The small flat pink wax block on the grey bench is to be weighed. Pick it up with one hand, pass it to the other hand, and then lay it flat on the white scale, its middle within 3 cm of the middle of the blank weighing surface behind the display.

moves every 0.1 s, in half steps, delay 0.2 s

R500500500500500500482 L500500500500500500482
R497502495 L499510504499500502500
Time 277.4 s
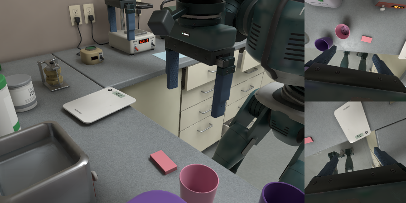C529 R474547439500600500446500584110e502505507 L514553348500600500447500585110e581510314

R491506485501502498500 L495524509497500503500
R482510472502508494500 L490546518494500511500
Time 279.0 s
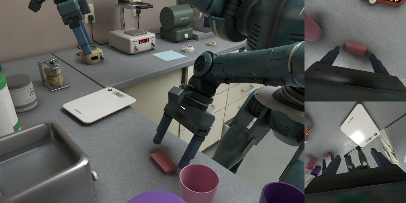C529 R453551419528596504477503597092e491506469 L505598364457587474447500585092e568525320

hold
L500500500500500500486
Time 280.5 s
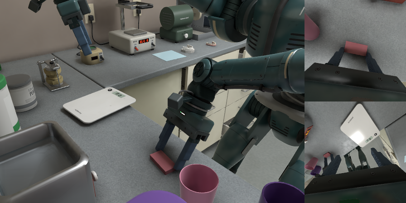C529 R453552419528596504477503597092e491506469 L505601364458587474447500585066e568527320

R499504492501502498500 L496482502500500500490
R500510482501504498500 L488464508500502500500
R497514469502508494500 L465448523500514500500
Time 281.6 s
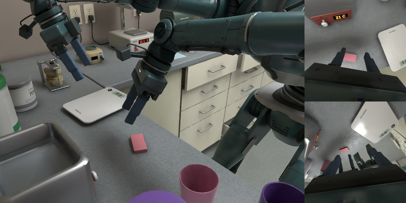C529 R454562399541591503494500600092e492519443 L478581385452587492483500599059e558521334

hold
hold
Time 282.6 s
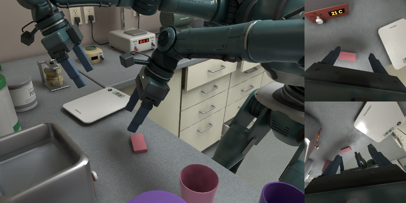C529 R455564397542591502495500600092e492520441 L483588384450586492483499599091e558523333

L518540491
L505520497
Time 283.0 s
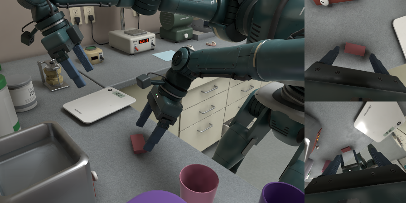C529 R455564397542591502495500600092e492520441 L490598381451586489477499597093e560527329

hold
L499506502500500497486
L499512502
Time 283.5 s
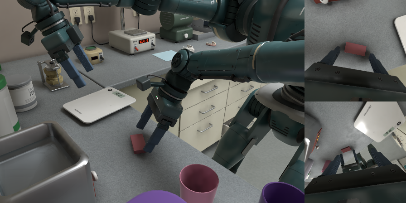C529 R455564397542591502495500600092e492520441 L490599381452587489477500597084e560528329

hold
hold
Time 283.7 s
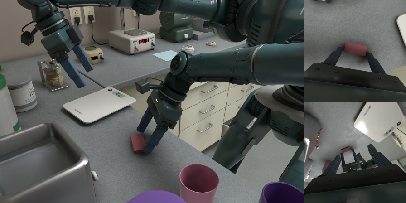C529 R455564397542591502495500600092e492520441 L490601381452587489477500597079e560529329

hold
L500500500500500500481
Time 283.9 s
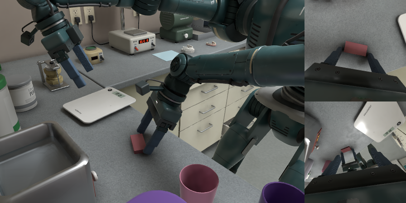C529 R455564397542591502495500600092e492520441 L490601381452587489477500597079e559530330

hold
hold
hold
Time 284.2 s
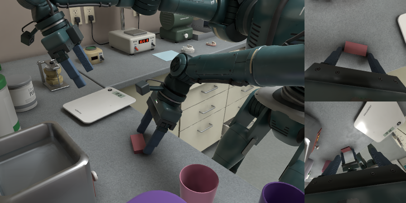C529 R455564397542591502495500600092e492520441 L490601381452587489477500597079e559530330

hold
hold
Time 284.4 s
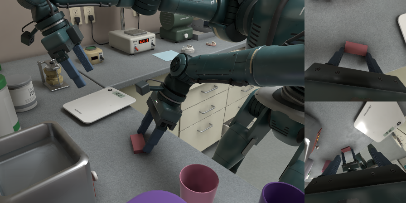C529 R455564397542591502495500600092e492520441 L490601381452587489477500597066e559530330

hold
L500500500500500500490
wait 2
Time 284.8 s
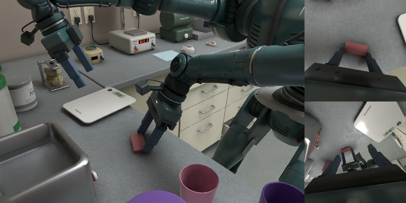C529 R455564397542591502495500600092e492520441 L490601381452587489477500597066e559530330

hold
hold
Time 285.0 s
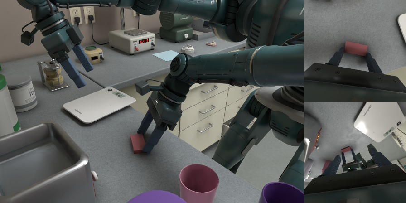C529 R455564397542591502495500600092e492520441 L490601381452587489477500597065e559530330

R500498497 L497486500
R501498493 L492468504
R499496492 L477446512500506500500
R498492493 L466440519500510500500
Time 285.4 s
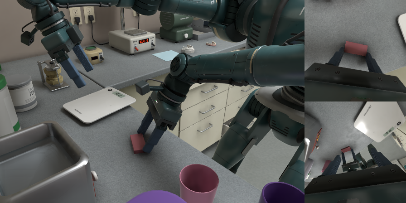C529 R455563397542591502495500600092e492520440 L490600381452587489477500597065e559529330

R498492496 L473456514500508500500
hold
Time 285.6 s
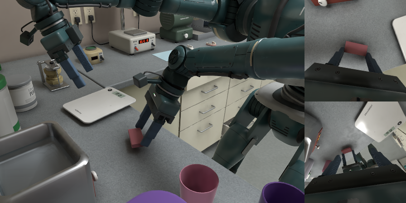C529 R455563396542591502495500600092e493521438 L488595382452587490479500598065e559527330

L499498502
hold
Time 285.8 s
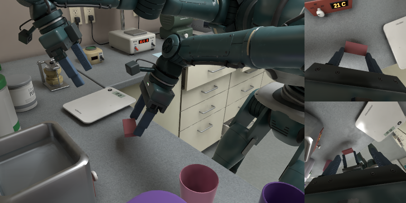C529 R455562395542591502495500600092e494522435 L485590384452587491482500598065e558525332

L497498500
R501502498 L489492504500502500500
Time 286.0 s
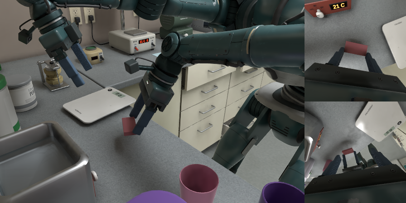C529 R455562395542591502495500600092e495522435 L485590384452587492482500598065e558524332

R504506498 L478482511500504500500
R505510497 L461468522500508500500
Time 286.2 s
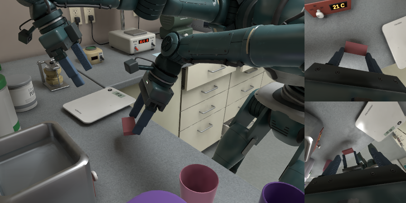C529 R455562395542591502495500600092e495522435 L484589384452587492483500598065e558524332

R507514495 L446456531500512503500
R508516494 L440450536500516503500
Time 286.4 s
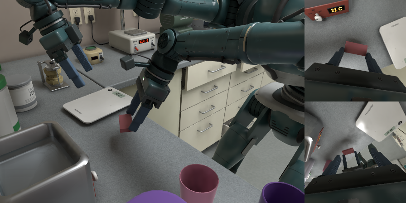C529 R456563395542591502495500600092e494522436 L481587385452587493484500599065e558524334

R508516494 L442452533500516503500
R507512495500502500500 L453462526
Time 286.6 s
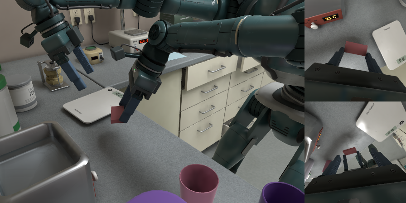C529 R456565394542591502495500600092e493521438 L475582389451587495489500599065e556523338

R504510495 L468474517499506502500
L484488507
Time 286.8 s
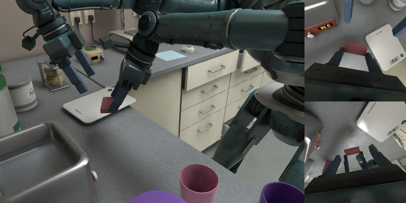C529 R457566394542591502495500600092e492521440 L470578393450587498495499600065e553523342

hold
L500500500502500501500
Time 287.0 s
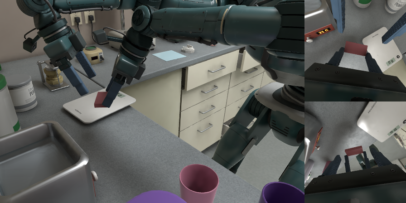C529 R458567393542591502496500600092e492521440 L467575394450587498496500600065e552523346

hold
hold
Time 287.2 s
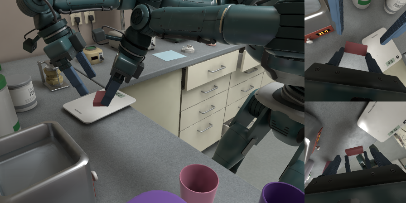C529 R458567393542591502496500600092e492521440 L467575394450587498496500600065e552523346

R506510499500498497500
R513522497500498497486
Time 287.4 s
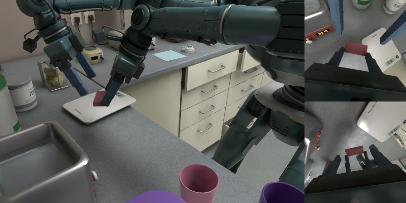C529 R458567393542591502496500600092e492521440 L467575394450586499497499600065e552523346

R517534496500500497500
R517536496500500497500
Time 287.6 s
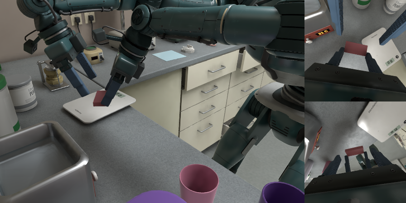C529 R458568393543590502495500600092e492522440 L467575394450586499497499600065e552523346

R515532497
R511522499
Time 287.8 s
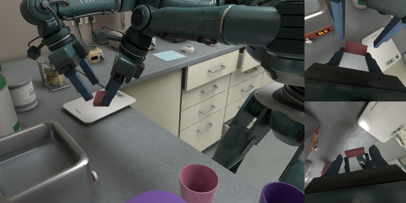C529 R460572393543590502495500600078e491522443 L467575394450586499496499600065e552523346

R504510501
hold
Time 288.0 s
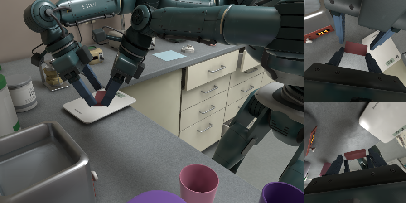C529 R462575392544590502495500600078e490523444 L467575394450587499496499600065e552523346

hold
R500500500500500500481
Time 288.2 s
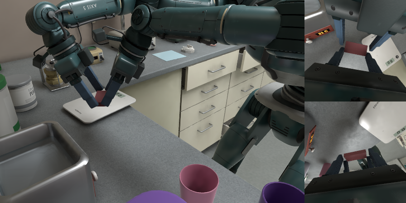C529 R462576392544590502495500600078e490523445 L467575394450587499496499600065e552523346

hold
hold
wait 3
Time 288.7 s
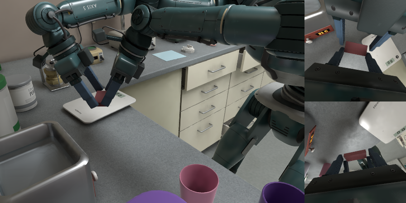C529 R462576392544590502495500600078e490523445 L467575394450587499496499600065e552523346

hold
hold
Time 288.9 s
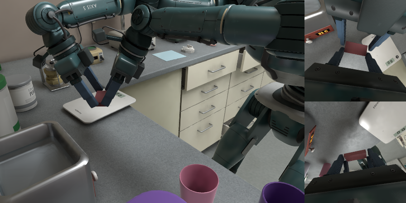C529 R462576392544590502495500600069e490523445 L467575394450586499496499600065e552523346

hold
hold
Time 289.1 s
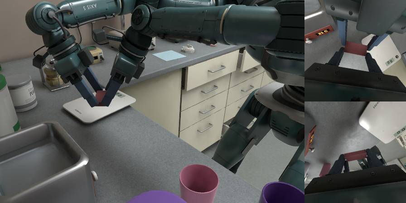C529 R462576392544590502495500600066e490523445 L467575394450586499497499600065e552523346

R500500500500500500490 L500500500500500500515
hold
L500500500
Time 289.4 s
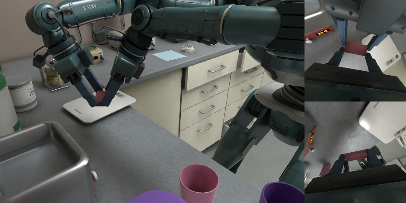C529 R462576392544590502495500600066e490523445 L467575394450586499497499600066e552523346

hold
L506492499
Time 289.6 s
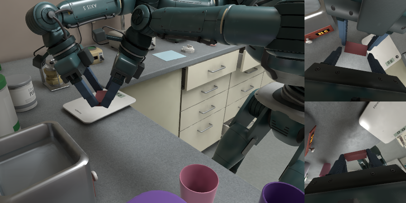C529 R462576392544590502495500600066e490523445 L467575394450586499497499600080e552523346

L513478500
R496502507 L524456502
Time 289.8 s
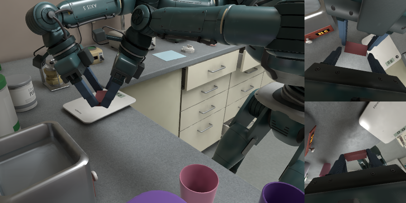C529 R462576392544590502495500600066e490523445 L467575394450586499497499600080e552523346

R491508521 L536434504
R483516543 L538432501501500498530
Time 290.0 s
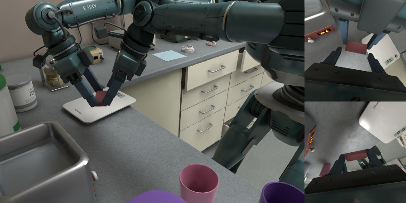C529 R462576392544590502495500600066e490523445 L469572394450586499496499600080e553521345

R475522568 L531444500
R469528585501500498500 L520468501
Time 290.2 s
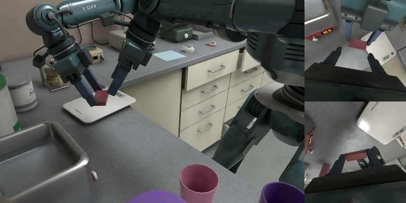C529 R461577395544590502495500600066e489523447 L473565394450586499497499600081e554517343

R462530596 L509486502498500499500
R462534596501502498500e490510554
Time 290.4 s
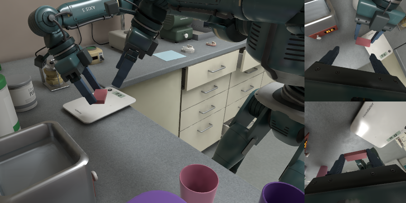C529 R458579403544590502495500600066e488524452 L476560394450587499497499600098e556514341

R465538590501502498500
R474538569501500498500
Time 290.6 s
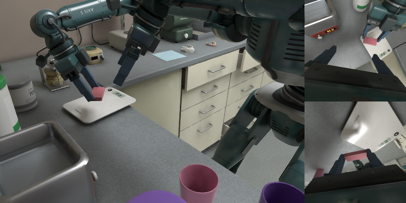C529 R454582413544590502495500600066e486525459 L476559394450587499497499600110e557513341

R486536543
R493528521
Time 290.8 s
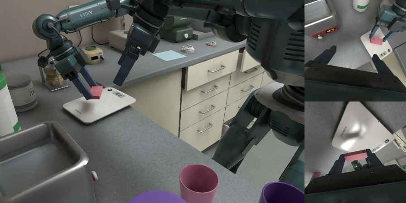C529 R451587421545589502496500600066e486526464 L476559394450587499497499600110e557513341

R498514506 L500500500
hold
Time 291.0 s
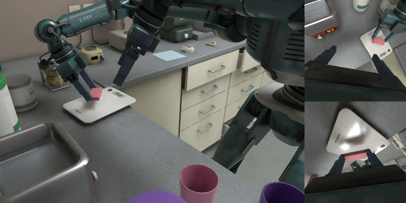C529 R449590425545589502496500600066e485528466 L476559394451587499497499600110e557513341

hold
hold
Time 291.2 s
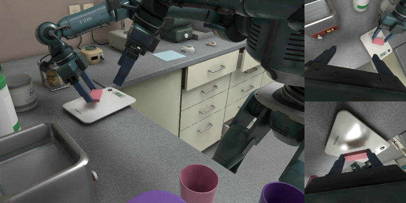C529 R449591426545589502496500600066e485529466 L476559394451587499497499600110e557513341

hold
R497506500499500504500
R497514500498500509500
R496522502497500510500
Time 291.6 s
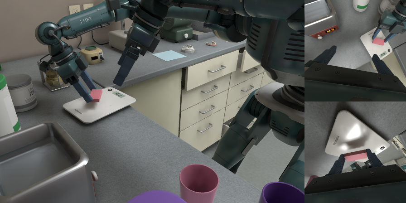C529 R449591425545589502496500600066e485529466 L476559394451587499497499600110e557513341

R496526502497500510500
R499524502
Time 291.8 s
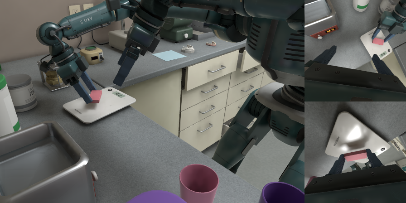C529 R449592425543590502496500600066e485529468 L476559394451587499497499600110e557513341

R499518502500500503500
R500510500
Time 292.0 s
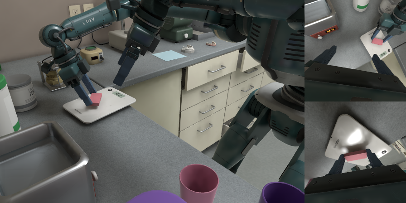C529 R448595426539592501495501600066e485529470 L476559394451587499497499600110e557513341

hold
hold
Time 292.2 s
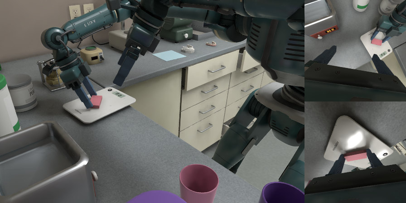C529 R448597426538592500496501600066e485530470 L476559394451587499497499600110e557513341

R500504500500500500515
hold
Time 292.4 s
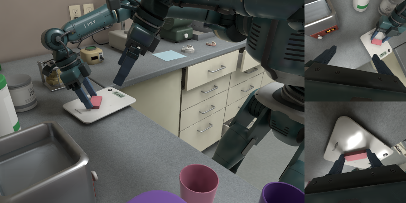C529 R448597426538592501495501600066e485530470 L476559394450587499497499600110e557513341

hold
hold
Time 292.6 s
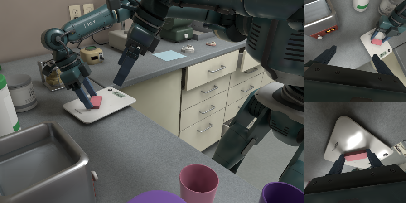C529 R448597426539592501495501600070e485530470 L476559394450587499497499600110e557513341

R500490500500500500530
R498478499
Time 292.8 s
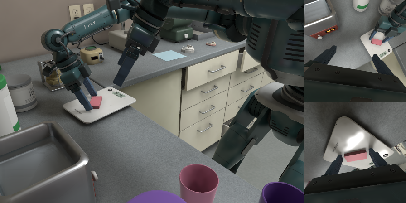C529 R448598426539592501495501600081e485530470 L476559394451587499497499600110e557513341

R496458499
R493436499
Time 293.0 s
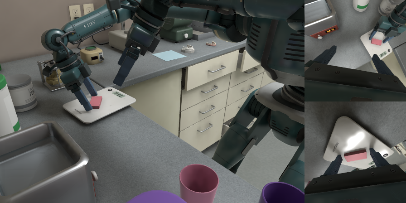C529 R448597426539592501495501600089e485530470 L476559394451587499497499600110e557513341

R487422500
R486416499
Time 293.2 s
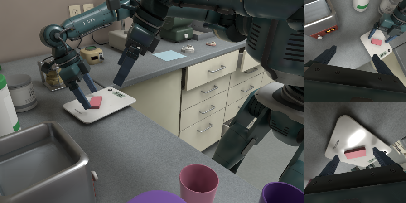C529 R448593426539592501495501600107e485528470 L476559394451587499497499600110e557513341

R486428499
R490448500500500500500
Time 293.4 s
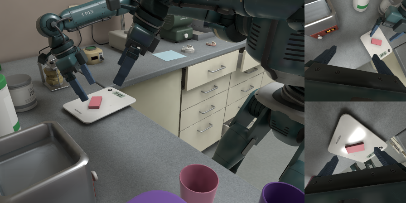C529 R447585426538592501495501600110e486525470 L476559394451587499497499600110e557513341

R494470501
R497486500
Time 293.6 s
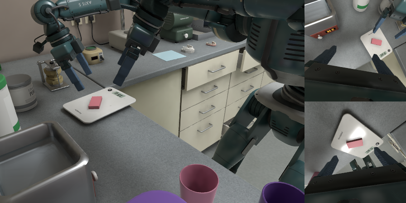C529 R445577426538592501495501600110e486523468 L476559394451587499497499600110e557513341

hold
hold
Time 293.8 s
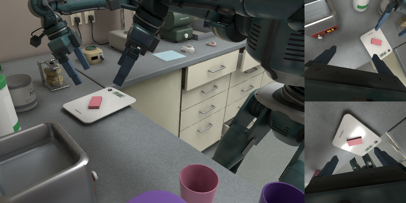C529 R445574426538592501495501600110e486522467 L476559394451587499497499600110e557513341

hold
hold
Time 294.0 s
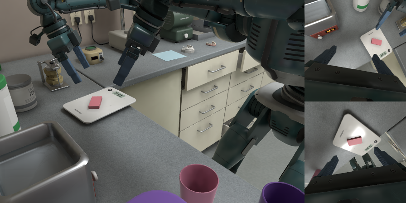C529 R444573426538592501495501600110e486521466 L476559394451587499497499600110e557513341

hold
hold
